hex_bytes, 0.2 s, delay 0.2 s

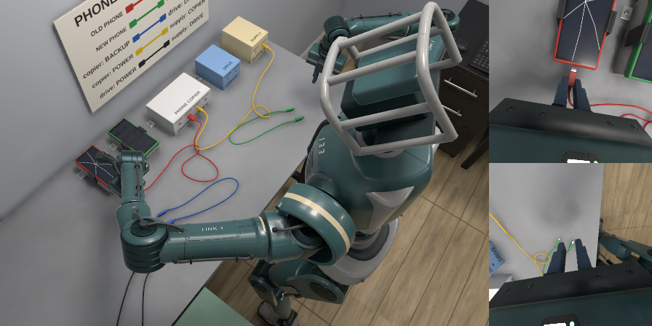R 298 978 914, -2 100 0, 88 1 -48, 20. L -286 1072 558, -25 95 18, 59 0 81, 12. Base. Camera 1122, 5 85 52, 100 -5 0

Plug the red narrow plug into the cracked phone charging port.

800800800800800800D2982D7FE811800800800FFF800800800
